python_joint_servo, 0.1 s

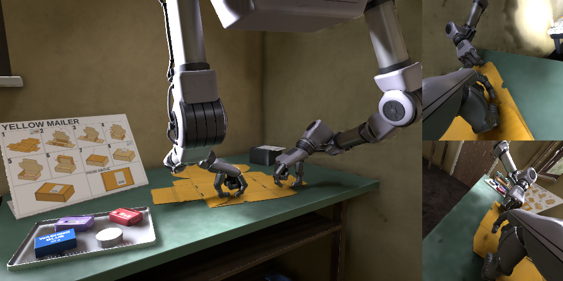R joints -17 17 83 -114 76 71, 252 -170 788, 0 16 -99, -1 99 16, 27, tips 15 17 109, 23 75 109, 5 44 74, -11 40 66, -27 37 60. L joints -16 -4 86 -138 75 76, 252 27 780, 0 -12 -99, -1 99 -12, 4, tips 16 -34 106, 22 -62 110, 5 -44 74, -11 -40 66, -27 -37 60. Torso joints 571. Base. Camera -532 334 1109, 94 -29 -17, -30 -95 -3
right.servo_j([-0.288, 0.301, 1.449, -1.991, 1.326, 1.241])
right.gripper.move(0.027)
right.move_thumb(0.015, 0.017, 0.109)
right.move_index(0.023, 0.075, 0.109)
right.move_middle(0.005, 0.044, 0.074)
right.move_ring(-0.011, 0.040, 0.066)
right.move_little(-0.027, 0.037, 0.060)
left.servo_j([-0.286, -0.062, 1.498, -2.402, 1.307, 1.327])
left.gripper.move(0.004)
left.move_thumb(0.016, -0.034, 0.106)
left.move_index(0.022, -0.062, 0.110)
left.move_middle(0.005, -0.044, 0.074)
left.move_ring(-0.011, -0.040, 0.066)
left.move_little(-0.027, -0.037, 0.060)
torso.move(0.571)
base.move(0.000, 0.000, 0.000)

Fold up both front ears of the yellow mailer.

right.servo_j([-0.302, 0.303, 1.505, -1.983, 1.342, 1.277])
right.gripper.move(0.026)
right.move_thumb(0.015, 0.018, 0.108)
right.move_index(0.023, 0.074, 0.109)
right.move_ring(-0.011, 0.041, 0.066)
left.servo_j([-0.283, -0.056, 1.474, -2.392, 1.294, 1.310])
left.gripper.move(0.017)
left.move_thumb(0.013, -0.020, 0.114)
left.move_middle(0.005, -0.044, 0.075)
left.move_little(-0.027, -0.037, 0.059)
